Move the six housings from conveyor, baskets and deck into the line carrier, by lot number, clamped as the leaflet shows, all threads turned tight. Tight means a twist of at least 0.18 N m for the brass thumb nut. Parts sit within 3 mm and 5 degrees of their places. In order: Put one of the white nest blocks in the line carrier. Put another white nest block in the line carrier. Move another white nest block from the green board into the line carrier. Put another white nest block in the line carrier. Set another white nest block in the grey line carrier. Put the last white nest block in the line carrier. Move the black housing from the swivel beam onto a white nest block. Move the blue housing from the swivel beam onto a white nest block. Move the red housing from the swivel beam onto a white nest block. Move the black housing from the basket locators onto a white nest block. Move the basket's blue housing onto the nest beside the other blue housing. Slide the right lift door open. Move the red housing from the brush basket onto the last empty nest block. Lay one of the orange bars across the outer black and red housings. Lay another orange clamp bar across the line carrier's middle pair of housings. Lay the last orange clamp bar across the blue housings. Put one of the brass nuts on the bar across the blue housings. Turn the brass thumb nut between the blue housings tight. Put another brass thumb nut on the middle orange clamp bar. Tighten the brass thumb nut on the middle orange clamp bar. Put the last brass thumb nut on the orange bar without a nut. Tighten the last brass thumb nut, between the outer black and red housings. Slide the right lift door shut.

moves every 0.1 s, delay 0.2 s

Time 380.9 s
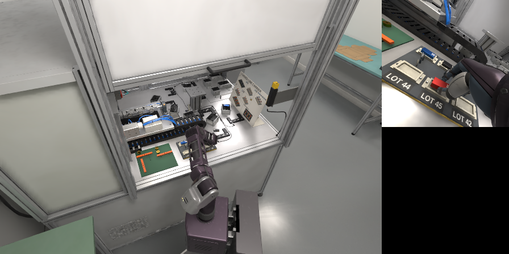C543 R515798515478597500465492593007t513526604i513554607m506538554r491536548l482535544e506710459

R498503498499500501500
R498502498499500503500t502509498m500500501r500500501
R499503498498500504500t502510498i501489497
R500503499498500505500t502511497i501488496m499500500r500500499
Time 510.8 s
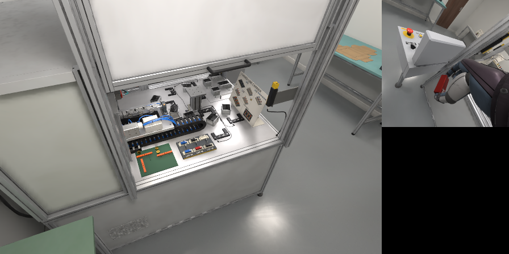C543 R513753905501600501586499449025t513513604i513563605m506538553r492536547l482535543e472692975

B505522524
B504514516
B502507508
B502501501
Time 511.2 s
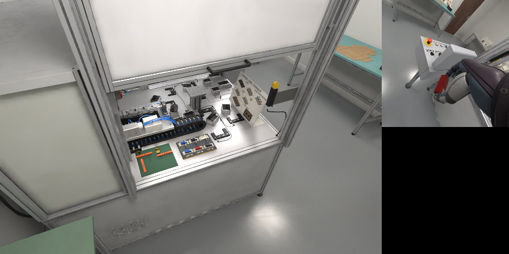C543 R511753925501600500590499456025t513513604i513563605m506538553r492536547l482535543e466692992

B504497499
B508495500
B512492501
B515490501
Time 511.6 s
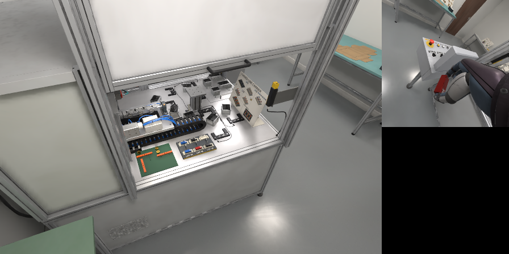C543 R513753925501600501590499456025t513513604i513563605m506538553r492536547l482535543e467692993

Rt502515498 B519488501
B523486501
B526483501
B530481501
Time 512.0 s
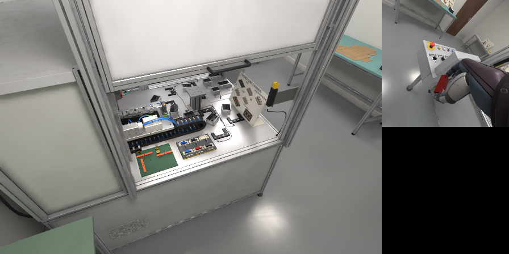C543 R522753928501600501590499457025t513513604i513563605m506538553r492536547l482535543e477692995

B533479501
B536477502
B539475502
B543473502
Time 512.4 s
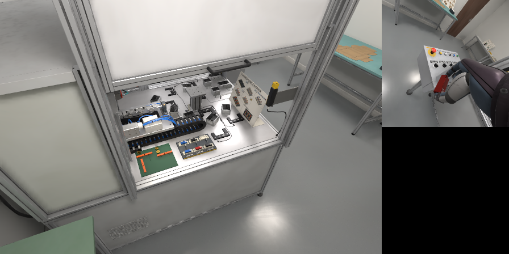C543 R539753933501600501590499457025t513513604i513563605m506538553r492536547l482535543e493692999

B545471502
B548469502
B550468502
B552467502
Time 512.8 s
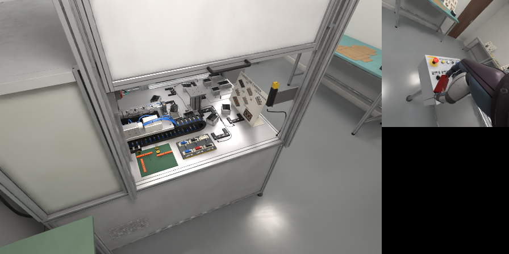C543 R559753938501600501591499457025t513513604i513563605m506538553r492536547l482535543e509692999

B553466502
B556464503
B557464503
B560463503
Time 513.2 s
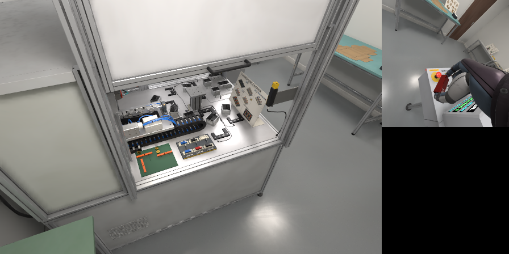C543 R590753946501600501591499458025t513513604i513563605m506538553r492536547l482535543e542692999

B560462502
B561461502
B562460503
B563460503
